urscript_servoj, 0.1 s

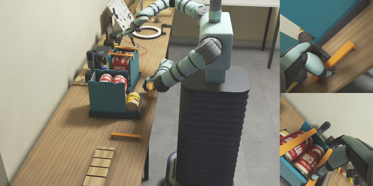R joints 82 67 -78 110 -143 76 -131, 528 -206 271, 0 0 -100, 100 0 0, 81, tips 13 -10 103, 18 89 104, 3 90 105. L joints 51 7 -83 92 46 -111 136, 357 -76 29, 0 0 -100, -100 -7 0, 32, tips 13 -17 104, 17 -62 105, 3 -62 105. Torso joints 330. Base. Camera 130 1790 1177, 13 -84 -53, -99 -15 -1
servoj([1.4256, 1.1739, -1.3635, 1.9184, -2.4968, 1.3286, -2.2890]) # right
rq_move(0) # right
set_thumb([0.013, -0.010, 0.103]) # right
set_index([0.018, 0.089, 0.104]) # right
set_middle([0.003, 0.090, 0.105]) # right
servoj([0.8851, 0.1298, -1.4486, 1.5984, 0.8103, -1.9455, 2.3665]) # left
rq_move(152) # left
set_thumb([0.013, -0.017, 0.104]) # left
set_index([0.017, -0.062, 0.105]) # left
set_middle([0.003, -0.062, 0.105]) # left
set_torso([0.330])
set_base([0.000, 0.000, 0.0000])

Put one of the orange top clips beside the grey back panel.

servoj([0.8840, 0.1313, -1.4495, 1.5995, 0.8092, -1.9443, 2.3664]) # left
rq_move(179) # left
set_thumb([0.013, -0.022, 0.104]) # left
set_index([0.018, -0.058, 0.105]) # left
set_middle([0.003, -0.057, 0.105]) # left
set_base([0.000, 0.000, -0.0001])
